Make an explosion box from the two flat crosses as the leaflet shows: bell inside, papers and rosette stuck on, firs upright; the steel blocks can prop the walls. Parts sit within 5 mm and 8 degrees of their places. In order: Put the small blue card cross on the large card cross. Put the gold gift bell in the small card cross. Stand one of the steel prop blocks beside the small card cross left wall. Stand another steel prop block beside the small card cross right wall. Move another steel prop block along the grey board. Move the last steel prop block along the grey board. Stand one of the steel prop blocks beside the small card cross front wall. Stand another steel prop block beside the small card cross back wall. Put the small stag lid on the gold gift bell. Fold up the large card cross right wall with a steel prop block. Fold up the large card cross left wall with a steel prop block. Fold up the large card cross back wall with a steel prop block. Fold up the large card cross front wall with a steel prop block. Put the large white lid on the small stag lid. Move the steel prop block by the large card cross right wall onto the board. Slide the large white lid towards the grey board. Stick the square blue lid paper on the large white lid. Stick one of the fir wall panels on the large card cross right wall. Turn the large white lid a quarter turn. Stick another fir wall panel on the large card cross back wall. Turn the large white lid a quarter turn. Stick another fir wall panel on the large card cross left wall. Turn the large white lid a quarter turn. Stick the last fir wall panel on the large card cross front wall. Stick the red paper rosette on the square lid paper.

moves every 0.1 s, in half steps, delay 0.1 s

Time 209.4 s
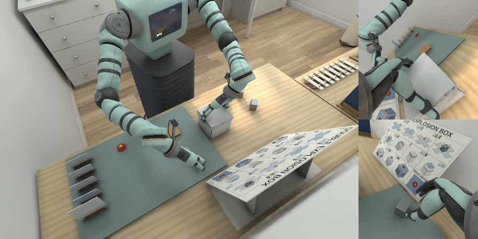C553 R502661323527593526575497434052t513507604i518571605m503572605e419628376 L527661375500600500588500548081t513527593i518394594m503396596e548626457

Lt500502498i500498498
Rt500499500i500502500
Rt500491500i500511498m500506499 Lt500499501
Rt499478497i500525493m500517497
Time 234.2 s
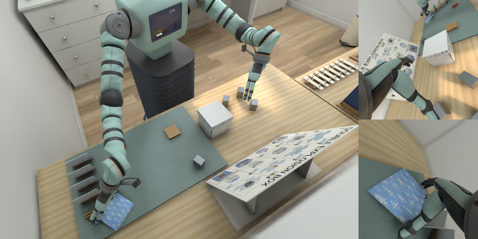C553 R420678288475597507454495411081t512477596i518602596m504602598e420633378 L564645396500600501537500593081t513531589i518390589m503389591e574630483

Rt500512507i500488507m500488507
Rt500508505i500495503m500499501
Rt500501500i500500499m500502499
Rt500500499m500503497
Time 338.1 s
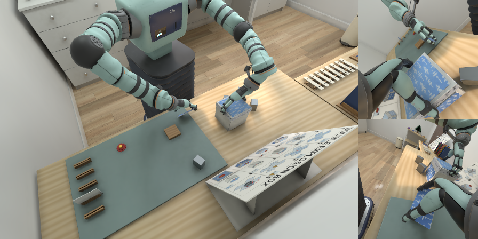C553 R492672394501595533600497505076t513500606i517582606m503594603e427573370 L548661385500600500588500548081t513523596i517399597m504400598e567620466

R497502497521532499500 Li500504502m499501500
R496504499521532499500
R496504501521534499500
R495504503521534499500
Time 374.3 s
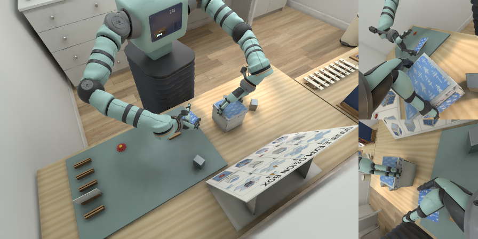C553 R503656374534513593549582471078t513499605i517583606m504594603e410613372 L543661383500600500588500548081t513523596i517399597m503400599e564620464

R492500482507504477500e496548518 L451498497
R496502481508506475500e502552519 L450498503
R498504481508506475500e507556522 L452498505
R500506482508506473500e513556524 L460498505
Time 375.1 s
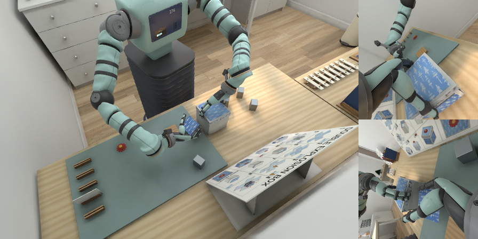C553 R501658364541489591574562474078t513499605i517583606m504594603e411635381 L524661381500600500588500548081t512523596i518399597m504399598e560621461

R502504482510504474500e547536519 L485498494t501500500i499504501m499501500
R502502484509504478500e548528515
R502502490506504483500e542520514 L498498501
R500500498504502491500e527510508
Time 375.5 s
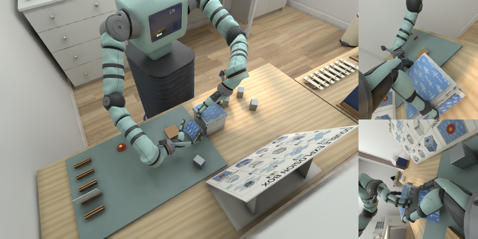C553 R501659359541475588584548475078t513499605i517583606m504594603e420642385 L521661379500600500588500548081t513523596i518400597m504400598e558621459

R500498502
hold
hold
hold
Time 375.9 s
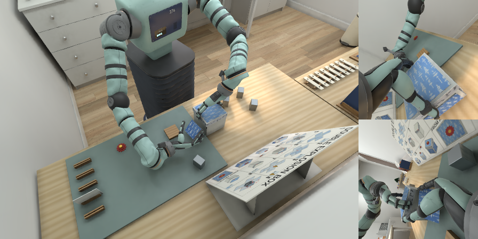C553 R501660358540472587586545475078t513499605i517583606m504594603e423644386 L521661379500600500588500548081t513523596i518400597m503400598e558621459

hold
hold
R501494504
hold
hold
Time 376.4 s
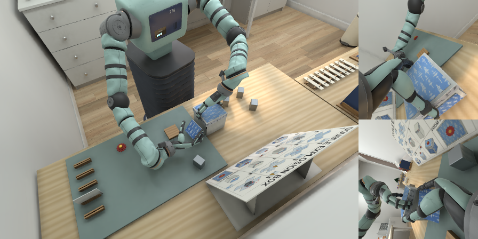C553 R501659359540472587586545475078t513499605i517583606m504594603e423644386 L521661379500600500588500548081t513523596i518400597m503400598e557621459

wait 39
Lt499499500m501500500
hold
hold
hold
hold
hold
hold
hold
hold
hold
hold
hold
hold
hold
hold
hold
hold
hold
hold
R506502510499504496500
R513508515497506493500 Lm499501500
R515510516499508494500e514522520
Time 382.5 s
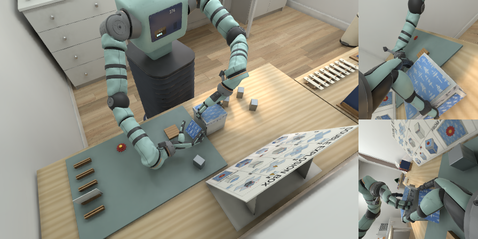C553 R502660359541471587586544474078t513499605i517583606m504594603e422645387 L521661379500600500588500548081t513523596i518400597m504400598e558621459

R515510516499508494500e515524522 Li500502502m499500500
R511508513e515516514
R508506508e517508508
Rt500492498i500507497m500503498e516502504
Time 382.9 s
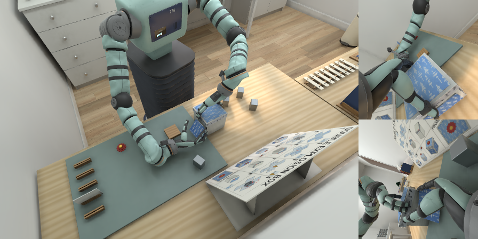C553 R505663362544470585586540470078t513499605i517583606m504594603e424649391 L521661379500600500588500548081t513523596i518399597m503400598e558621459

R501496502t500481493i500515493m500509494
R500494502t501474487i500521488m500510493
R500494502i501520488m500509494e512502503
R500494500t499488491i501513490m500509493e516504504
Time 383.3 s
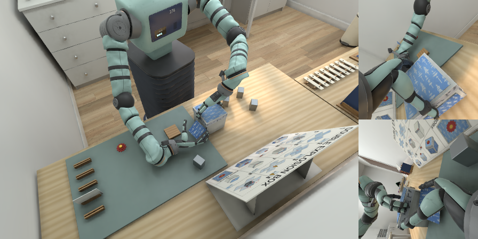C553 R505663361544470585586540470081t513483600i517594602m504601598e426650391 L521661379499600500588500548081t513523596i518399597m503399598e558621459

R498494500m500507494e512500501
Rt499498498m500506495e510500500
R500494500
R503492495m500501499
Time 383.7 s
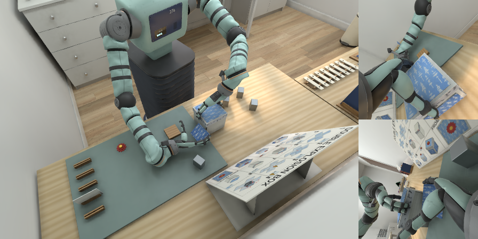C553 R505663361544470585586540470081t513471592i518607592m503610591e427650393 L521661379499600500588500548081t513523596i518399597m503399598e558621459

R505490489e525490491
R503486486m500499501e527488492
R501480488m500498502e518488492
R498474491e512492494
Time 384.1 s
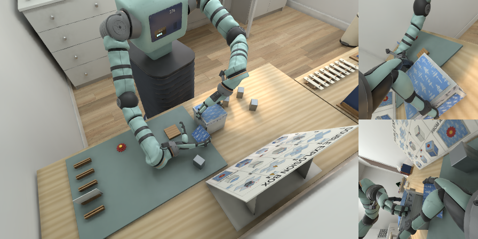C553 R506661358544470585586540470081t513471591i518607592m503611590e431649391 L521661379499600500588500548081t513523596i518399597m503399598e558621459

R495472495m500498502e507498497
R495480497m500498502
hold
Rm500498501
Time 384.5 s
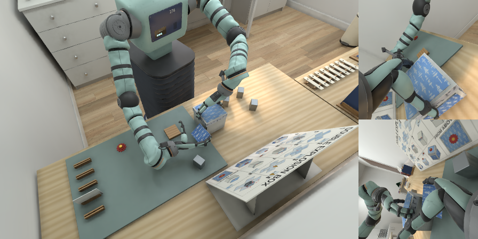C553 R505657356544470585586540469081t513471591i518607592m503609592e431648391 L521661379499600500588500548081t513523596i518399597m503399598e557621459

hold
hold
hold
hold
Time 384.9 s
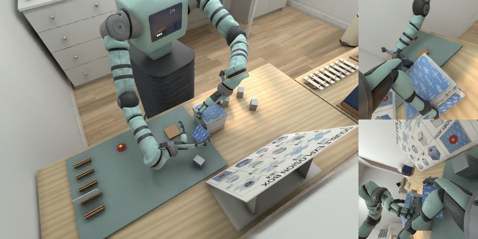C553 R505657356544470585586540469081t513471591i518607592m503607593e431648391 L521661379499600500588500548081t513523596i518399597m503399598e557621459

hold
Rm500501500
hold
hold
Rm500500499
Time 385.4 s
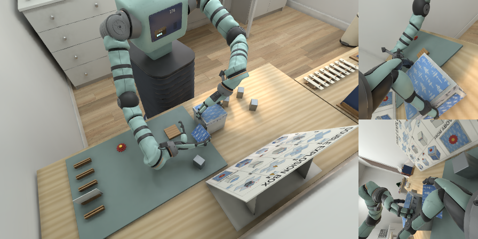C553 R505657356544470585586540469081t513471591i518607592m503608593e431648391 L521661379499600500588500548081t513523596i518399597m503399598e557621459

hold
R498498508
R496504518502500499500
R492510525502498499500
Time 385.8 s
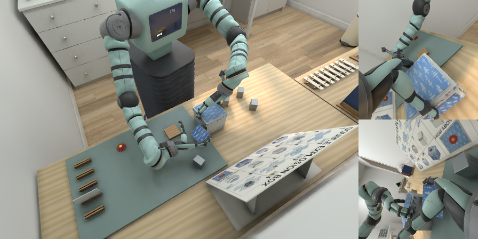C553 R505657356544470585586540469081t513471591i518607592m503608592e431649391 L521661379499600500588500548081t513523596i518399597m503399598e557621459

R489512528504496499500
R491512529
R495512523502498500500m500500501
R498508516
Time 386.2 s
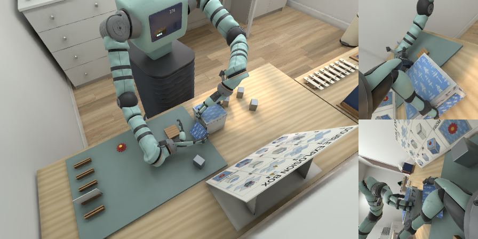C553 R503660362542468585587540472081t513471591i518607592m503608592e428653395 L521661379499600500588500548081t513523596i518399597m503399598e557621459

R502506511502500500500
R504502507
R505500505
R505500503
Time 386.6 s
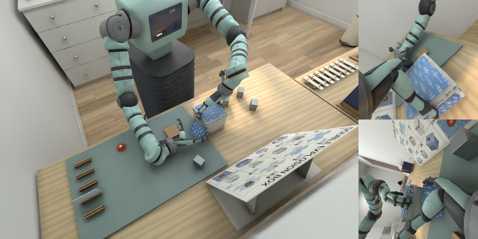C553 R503662364542467584587541473081t513471591i518607592m503608593e428654397 L521661379499600500588500548081t513523596i518399597m503399598e557621459

R506498499
R507498497
R505498495
R506496493
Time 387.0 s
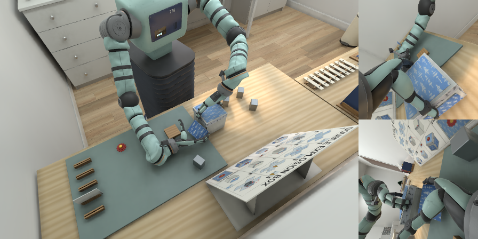C553 R505663363542467584587541473081t513471591i518607592m503608593e430653396 L521661379499600500588500548081t513523596i518399597m503399598e557621459

R506496491
R505498495m500501499
hold
R500496502
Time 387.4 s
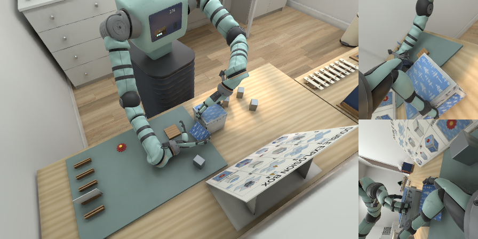C553 R506663361542467584587541473081t513471591i518607592m503608593e432651394 L521660379499600500588500548081t513523596i518399597m503399598e557621459

hold
hold
Rm500499500
hold
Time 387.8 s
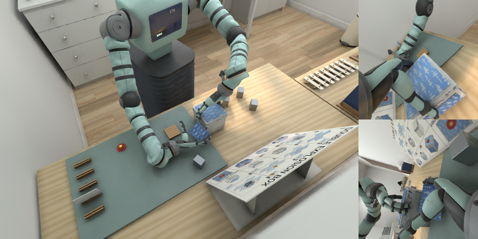C553 R506663361542467584587541473081t513471591i518607592m503609592e432651394 L521661379499600500588500548081t513523596i518399597m503399598e557621459

hold
hold
hold
R504494509497502505500m500500501 L512498509
